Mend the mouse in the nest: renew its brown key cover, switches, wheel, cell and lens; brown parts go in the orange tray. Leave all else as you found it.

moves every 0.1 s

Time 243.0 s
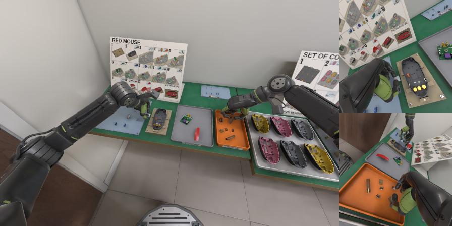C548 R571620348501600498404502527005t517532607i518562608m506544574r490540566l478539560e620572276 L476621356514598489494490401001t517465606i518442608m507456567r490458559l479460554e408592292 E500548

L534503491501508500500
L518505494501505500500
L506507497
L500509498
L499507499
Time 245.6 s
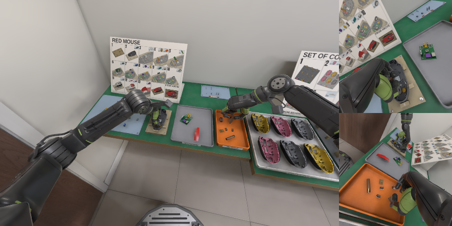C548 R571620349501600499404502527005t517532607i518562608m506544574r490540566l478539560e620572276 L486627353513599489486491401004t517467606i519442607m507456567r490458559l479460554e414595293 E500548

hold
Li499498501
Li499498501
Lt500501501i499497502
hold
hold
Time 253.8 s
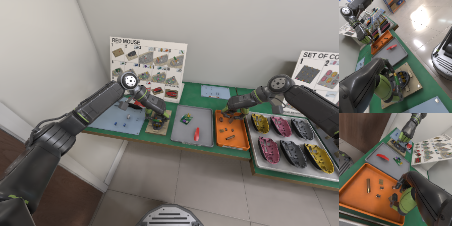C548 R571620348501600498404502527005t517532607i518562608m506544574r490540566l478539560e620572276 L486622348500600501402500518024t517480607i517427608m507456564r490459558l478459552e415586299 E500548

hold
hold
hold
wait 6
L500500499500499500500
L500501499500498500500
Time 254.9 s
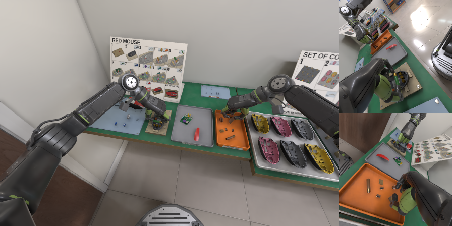C548 R571620348501600498404502527005t517532607i518562608m506544574r490540566l478539560e620572276 L486623348500600501402500517024t517480607i517427608m507456564r490459558l478459552e415586299 E500548

L499503499
L498504499
L499504499
L499503499
hold
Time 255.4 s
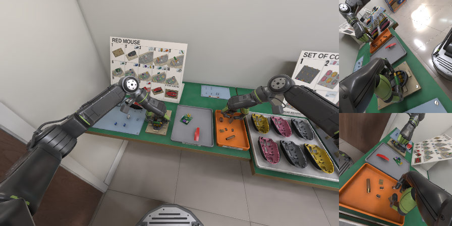C548 R571620348501600498404502527005t517532607i518562608m506544574r490540566l478539560e620572276 L486625348500600501401500516024t517480607i517427608m507456564r490459558l478459552e415587299 E500548

hold
hold
Lt500498499i500502499
Lt499500500i500501500
Lt500502500i500498500
Lt498504501i500496500
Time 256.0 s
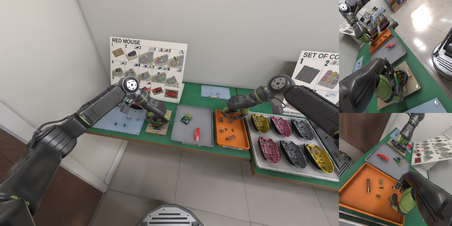C548 R571620348501600498404502527005t517532607i518562608m506544574r490540566l478539560e620572276 L486625348500600501401500516025t517481607i517427608m507456564r490459558l478459552e415587299 E500548

Lt500503500m500500501r500500501l500500501
Lm500501505r500500503l501502503
Lm500500506r500500504
Lm500500506r500501503l500501502
Lm500500505r500500502l500500502
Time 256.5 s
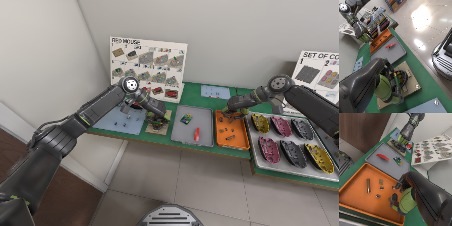C548 R571620348501600498404502527005t517532607i518562608m506544574r490540566l478539560e620572276 L486625348500600501401500516029t517484607i517423608m507456571r490459561l478460555e415587299 E500548

Lr500500502l500500502
Lm500500503r500500502
Lr500500502l500500502
Lr500500502
L500496499t501487500i501512500r500501503l501500502
L500488499
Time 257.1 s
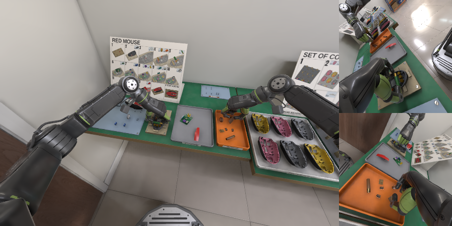C548 R571620348501600498404502527005t517532607i518562608m506544574r490540566l478539560e620572276 L486624348500600501401500516021t517478607i517429608m507456574r490460565l478461559e415587299 E500548

L498485499500499500500i501512499
L496488499500498500500t500495499
L494492499500495500500i500504500
L491495499501491501500t500497499
L487498498501487501500t500501498i501506498m500500499r500499499
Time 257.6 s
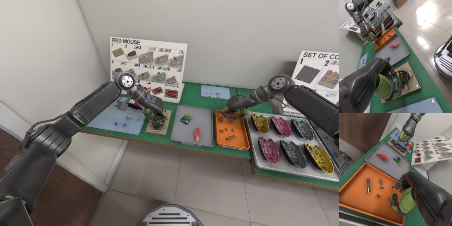C548 R571620348501600498404502527005t517532607i518562608m506544574r490540566l478539560e620572276 L483620348499600502400498506007t517469606i518438608m507456574r490460566l479461559e412585298 E500548

L484499498501483500500t500501500i500501500m499500500r500499500
L482499499501481501500t501497499i501504498m500500499r500500499
L482499499501481501500t501490496i501508496m500500497r500500497l500500498
L483499499501482501500t500498501i500498501m500500501r500501500l500501500
L483498499501482501500m500500501r500500501e482497488
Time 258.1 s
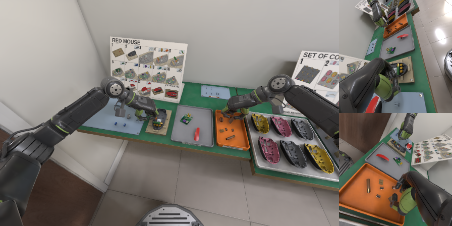C548 R571620348501600498404502527005t517532607i518562608m506544574r490540566l478539560e620572276 L474619348496600503404497472000t518464605i519443606m506456573r490460565l479461559e402586291 E500548

L482499498501481501500
L482499498501481501500l500500501
L483499498501481501500t500501500
L483499499501482501500
L483499499500482501500
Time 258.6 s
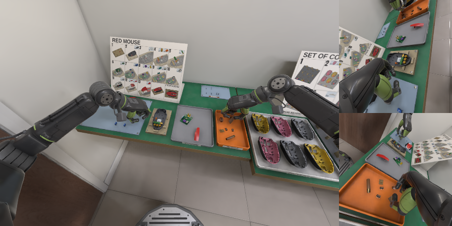C548 R571620348501600498404502527005t517532607i518562608m506544574r490540566l478539560e620572276 L465619348494600503419496441005t517468607i518438608m506456574r490460566l478461560e394586284 E500548

L482499499500481501500
L482499498501481501500
L483499498501481501500
L483499499501481501500
L483499499501482501500
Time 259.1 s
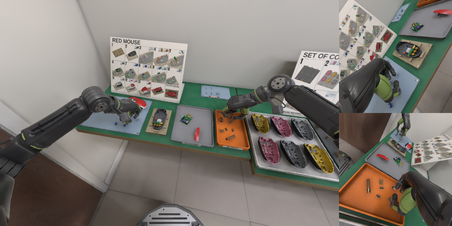C548 R571620348501600498404502527005t517532607i518562608m506544574r490540566l478539560e620572276 L456619347492600501445497417005t517468607i518438608m506456574r490460566l478461560e390585279 E500548

L483499499501482502500
L483499499501481502500
L483501499501481501500
L483503499500482501500
L486507499500486501500
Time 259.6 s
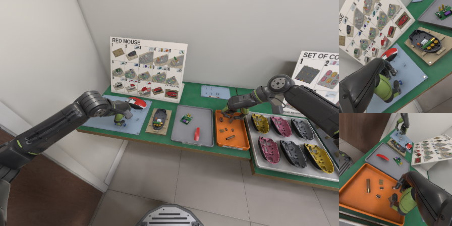C548 R571620349501600499404502527005t517532607i518562608m506544574r490540566l478539560e620572276 L447620347489599499476497403005t517468607i518438608m506456574r490460566l478461560e388586277 E500548

L491513499500491501500
L495514498500495501500
hold
L500501499
hold
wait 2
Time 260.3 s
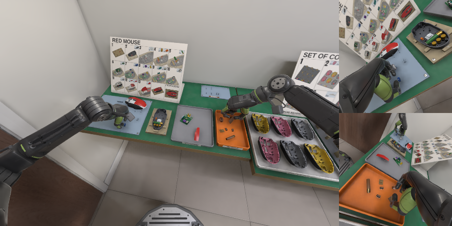C548 R571620349501600498404502527005t517532607i518562608m506544574r490540566l478539560e620572276 L445625347489599499482497402005t517468607i518438608m506456574r490460566l478461560e388588275 E500548

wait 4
L500502499501499499500
L500505499
L499506499
L499505499500499500500
hold
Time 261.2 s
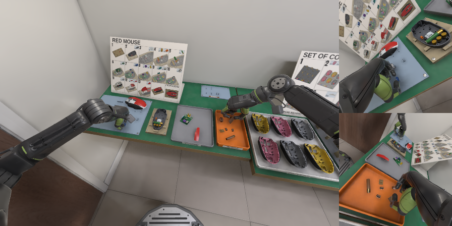C548 R571620349501600499404502527005t517532607i518562608m506544574r490540566l478539560e620572276 L445627347489599499484498401005t517468607i518439608m506456574r490460566l478461560e388589274 E500548

L500501499
Li499499500
hold
Lt500495500i500504500
hold
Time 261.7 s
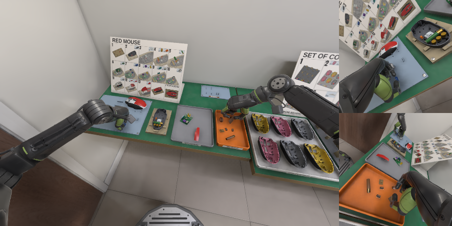C548 R571620349501600498404502527005t517532607i518562608m506544574r490540566l478539560e620572276 L445627347489599499484498401004t517467607i518440607m506456574r490460566l478461560e388589274 E500548

Li500504501
Lt500502500i500501500
Lt501499498i501503498m500500499r500500499l501499499
Lm500500497r500500497l501500497
hold
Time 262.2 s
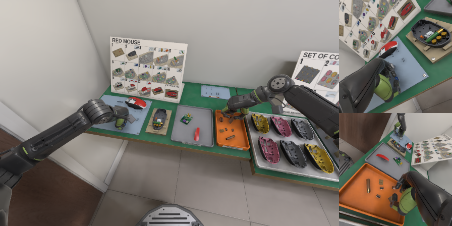C548 R571620349501600498404502527005t517532607i518562608m506544574r490540566l478539560e620572276 L445627347489599499484497401002t518466606i519442607m506456573r490460565l479461559e388589274 E500548

Lt500497499m500500497r500500497l500500497
Lm500500497r500500497
Lm500500497l500499498
hold
L500498499m500500498r500499499l500499499
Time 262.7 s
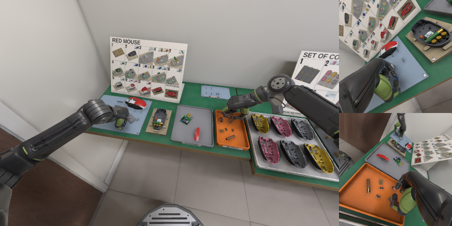C548 R571620349501600499404502527005t517532607i518562608m506544574r490540566l478539560e620572276 L445627347489599499484497401001t518466606i519442607m507456568r490460561l479460555e388589274 E500548

L500495499
L500490499
L500485499
L502482500500501500500
L507485501e502494509
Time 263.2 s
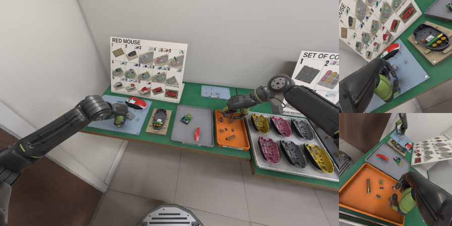C548 R571620349501600498404502527005t517532607i518562608m506544574r490540566l478539560e620572276 L446622347489599499483498401001t518466606i519442607m507456567r490459561l478460555e388588276 E500548

L514491501500503500500
L529495504500505500500
L543497506500508500500
L550499507501509500500
L550499507501509500500
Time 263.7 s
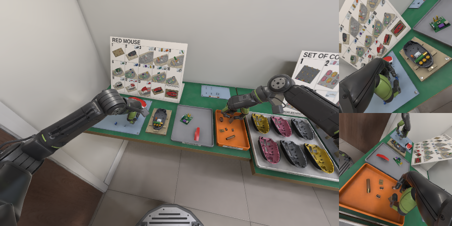C548 R571620349501600498404502527005t517532607i518562608m506544574r490540566l478539560e620572276 L463620350489599500473498404001t518466606i519442607m507456567r490459561l478460555e399590286 E500548

L549498507501509500500
L549498507501509500500
L550499507501509500500
L550498508501509500500
L549499507501509500500e538495518
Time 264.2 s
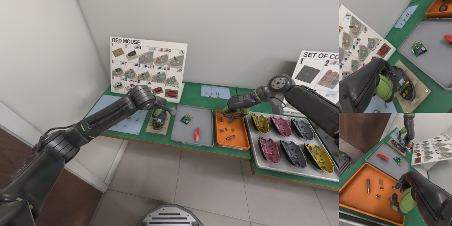C548 R571620348501600498404502527005t517532607i518562608m506544574r490540566l478539560e620572276 L490619355489599503457498410001t518466606i519442607m507456567r490459561l478460555e419591298 E500548

L549498507501509500500
L549498507501509500500
L549499507501509500500
L548498507501509499500
L545499506501509499500
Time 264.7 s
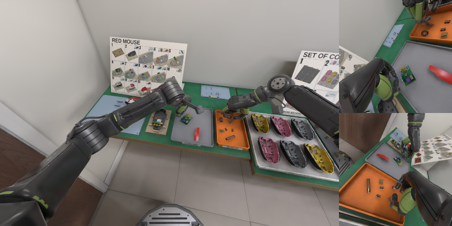C548 R571620348501600498404502527005t517532607i518562608m506544574r490540566l478539560e620572276 L517620359489599505443498418001t518466606i519442607m507456567r490459561l478460555e440588305 E500548

L530500504501506500500
L514503501501503500500
L503508500
L500513500
L499515500
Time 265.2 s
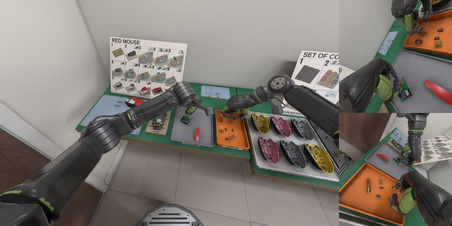C548 R571620348501600498404502527005t517532607i518562608m506544574r490540566l478539560e620572276 L525623361489599507438499422001t518466606i519442607m507456567r490459561l478460555e448588305 E500548

L499513499
L499507498
hold
L499499499
hold
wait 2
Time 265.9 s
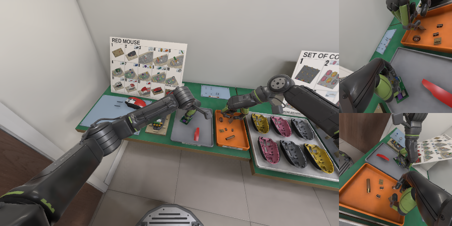C548 R571620348501600498404502527005t517532607i518562608m506544574r490540566l478539560e620572276 L526627361489599507438499422001t518466606i519442607m507456567r490459561l478460555e448590304 E500548

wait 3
L499499499499498499500
L498500499498495499500
L498501499496492499500
L498501499495491498500
L499500499496492498500
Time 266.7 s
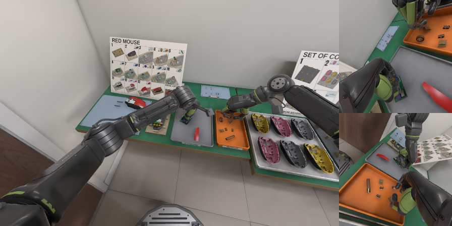C548 R571620348501600498404502527005t517532607i518562608m506544574r490540566l478539560e620572276 L525628361491600500446496416001t518466606i519442607m507456567r490459561l478460555e450590304 E500548

L499500499498495499500e503497502
L499501499499498500500
L498501499
hold
hold
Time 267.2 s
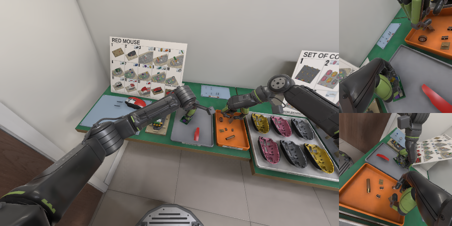C548 R571620348501600499404502527005t517532607i518562608m506544574r490540566l478539560e620572276 L525628360492600498450494414001t518466606i519442607m507456567r490459561l478460555e450589304 E500548

hold
Lt500499499i500501500
Lt499500500i500501500
Lt500502500i500498500
Lt500503501i500497500
Lt501502500i500496500m500500501r500500501
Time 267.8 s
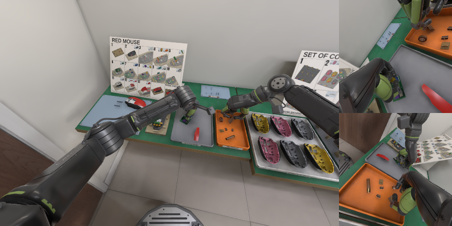C548 R571620348501600498404502527005t517532607i518562608m506544574r490540566l478539560e620572276 L525629360492600498450494414004t517467606i519441607m507456567r490459561l478460555e450589304 E500548

Lt500501500i499497500m500500504r500500502l500501502
Lm500500505l501502503
Lm500500505r500500502l500501504
Lr500500502l501501502
Lm500500502r500500502l500500502
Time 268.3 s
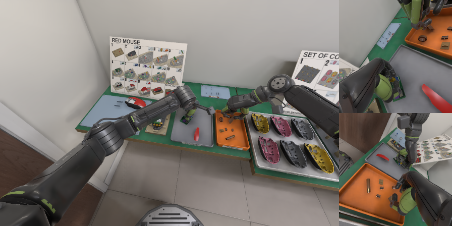C548 R571620348501600498404502527005t517532607i518562608m506544574r490540566l478539560e620572276 L525629360492600498450494414006t518468606i518438608m507456573r490459564l479461558e450589304 E500548

Lr500500502
L499497499r500500502
L499492499
L498485499
L498479499
L496479499500499500500
